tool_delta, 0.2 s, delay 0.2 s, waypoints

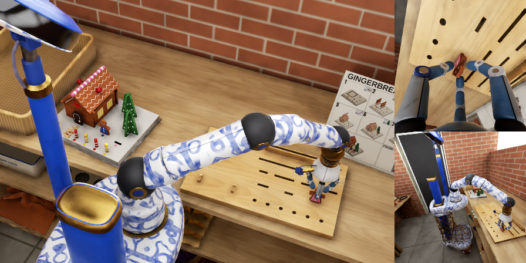R 441 1335 1038, -1 100 1, 34 -1 94, 30, tips 0 -23 147, 20 12 146, -20 11 147. Base. Camera 2216, 2 72 70, 100 -3 0

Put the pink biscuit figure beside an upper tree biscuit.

R500500501501500501491t500505500i496498500m504499500 B500500500
